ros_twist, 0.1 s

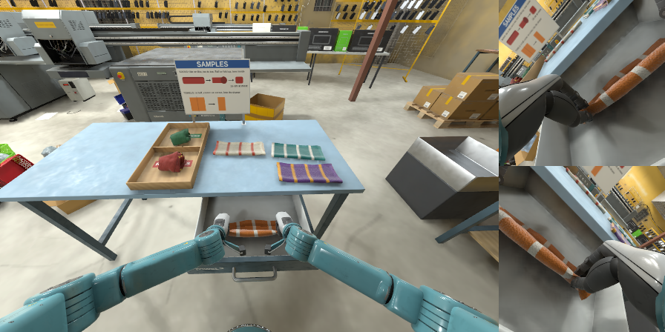R 466 -120 753, 13 0 -99, 99 3 13, 2, tips 15 33 126, 21 50 126, 5 50 126. L 460 92 752, 13 1 -99, -99 -3 -13, 1, tips 15 -34 125, 21 -49 125, 4 -50 125. Base. Head 0 42. Camera 147 0 1382, 74 0 -67, 0 -100 0

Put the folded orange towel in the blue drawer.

right_twist: {linear: {x: -0.026, y: -0.001, z: -0.035}, angular: {x: -0.04, y: 0.12, z: 0.00}}
right_gripper: {position: 0.000}
right_thumb: {thumb_x: 0.000, thumb_y: 0.000, thumb_z: 0.000}
right_index: {index_x: -0.003, index_y: -0.012, index_z: -0.001}
right_middle: {middle_x: 0.000, middle_y: 0.000, middle_z: 0.000}
left_twist: {linear: {x: -0.022, y: -0.009, z: -0.027}, angular: {x: 0.00, y: 0.10, z: 0.00}}
left_gripper: {position: 0.000}
left_thumb: {thumb_x: 0.000, thumb_y: 0.000, thumb_z: 0.000}
left_index: {index_x: 0.000, index_y: 0.000, index_z: 0.000}
left_middle: {middle_x: 0.000, middle_y: 0.000, middle_z: 0.000}
cmd_vel: {linear: {x: 0.000, y: 0.000}, angular: {z: 0.00}}
head: {pan: 0.00, tilt: 0.00}
